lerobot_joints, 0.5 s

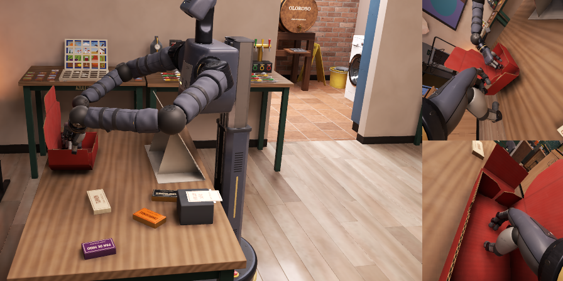R joints 62 43 -85 85 88 -40 -28, 553 -146 17, 0 0 -100, 47 88 -1, 36, tips 15 21 124, 23 72 125, 6 72 125, -10 40 66, -21 39 60. L joints 70 45 -77 82 120 -56 -84, 577 135 152, 25 -24 -94, 17 97 -20, 30, tips 16 -16 107, 16 -79 109, 6 -44 75, -10 -40 67, -21 -39 59. Torso joints 683. Base. Camera 678 1772 790, -34 -87 -35, -94 34 5
{"right_j1.pos": 61.6, "right_j2.pos": 43.1, "right_j3.pos": -85.3, "right_j4.pos": 84.8, "right_j5.pos": 87.7, "right_j6.pos": -39.8, "right_j7.pos": -28.3, "right_grip.pos": 37, "right_thumb_x.pos": 14.9, "right_thumb_y.pos": 21.2, "right_thumb_z.pos": 124.4, "right_index_x.pos": 23.4, "right_index_y.pos": 72.3, "right_index_z.pos": 125.0, "right_middle_x.pos": 6.5, "right_middle_y.pos": 71.7, "right_middle_z.pos": 125.0, "right_ring_x.pos": -9.7, "right_ring_y.pos": 40.4, "right_ring_z.pos": 65.9, "right_little_x.pos": -21.2, "right_little_y.pos": 39.1, "right_little_z.pos": 59.7, "left_j1.pos": 69.7, "left_j2.pos": 44.9, "left_j3.pos": -77.3, "left_j4.pos": 81.8, "left_j5.pos": 119.9, "left_j6.pos": -55.8, "left_j7.pos": -83.7, "left_grip.pos": 31, "left_thumb_x.pos": 16.3, "left_thumb_y.pos": -16.0, "left_thumb_z.pos": 107.4, "left_index_x.pos": 16.0, "left_index_y.pos": -78.6, "left_index_z.pos": 109.1, "left_middle_x.pos": 6.3, "left_middle_y.pos": -43.6, "left_middle_z.pos": 74.9, "left_ring_x.pos": -10.1, "left_ring_y.pos": -39.9, "left_ring_z.pos": 66.8, "left_little_x.pos": -21.1, "left_little_y.pos": -38.6, "left_little_z.pos": 59.5, "t1.pos": 683.1, "forward.pos": 0.0, "left.pos": 0.0, "turn_left.pos": 0.0}

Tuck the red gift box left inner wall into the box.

{"right_j1.pos": 59.6, "right_j2.pos": 42.2, "right_j3.pos": -85.2, "right_j4.pos": 82.3, "right_j5.pos": 89.3, "right_j6.pos": -38.3, "right_j7.pos": -31.9, "right_grip.pos": 22, "right_thumb_x.pos": 10.9, "right_thumb_y.pos": 33.6, "right_thumb_z.pos": 122.5, "right_index_x.pos": 23.0, "right_index_y.pos": 70.8, "right_index_z.pos": 124.8, "right_middle_x.pos": 6.5, "right_middle_y.pos": 71.4, "right_middle_z.pos": 125.3, "right_ring_x.pos": -9.7, "right_ring_y.pos": 40.4, "right_ring_z.pos": 66.0, "right_little_x.pos": -21.0, "right_little_y.pos": 39.1, "right_little_z.pos": 59.8, "left_j1.pos": 69.8, "left_j2.pos": 44.1, "left_j3.pos": -77.3, "left_j4.pos": 80.5, "left_j5.pos": 120.1, "left_j6.pos": -56.2, "left_j7.pos": -84.1, "left_grip.pos": 100, "left_thumb_x.pos": 16.0, "left_thumb_y.pos": 11.4, "left_thumb_z.pos": 123.2, "left_index_x.pos": 23.3, "left_index_y.pos": -104.1, "left_index_z.pos": 125.2, "left_middle_x.pos": 6.5, "left_middle_y.pos": -104.6, "left_middle_z.pos": 125.3, "left_ring_x.pos": -10.1, "left_ring_y.pos": -40.0, "left_ring_z.pos": 66.5, "left_little_x.pos": -20.7, "left_little_y.pos": -38.4, "left_little_z.pos": 59.6, "t1.pos": 682.0, "forward.pos": 0.0, "left.pos": 0.0, "turn_left.pos": 0.0}
